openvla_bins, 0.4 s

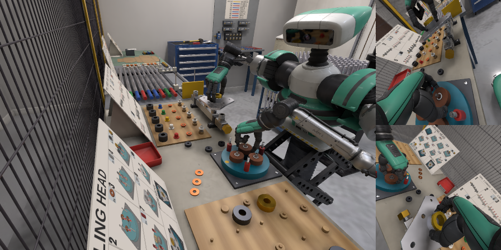R 129 -122 898, -1 88 48, -71 33 -63, 39, tips 16 19 124, 24 73 125, 7 74 125, -10 43 55, -22 42 51. L 216 82 748, -2 88 48, 74 33 -58, 28, tips 15 -17 124, 15 -76 125, 6 -44 69, -10 -40 61, -20 -39 55. Base. Camera 480, 1 -88 -48

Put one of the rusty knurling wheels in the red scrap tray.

128 128 128 128 128 128 64 128 128 128 128 128 128 128 128 128 128 128 128 128 128 128 128 125 126 128 128 128 36 128 128 128 128 128 128 128 128 124 128 128 126 127 127 126 128 128 128
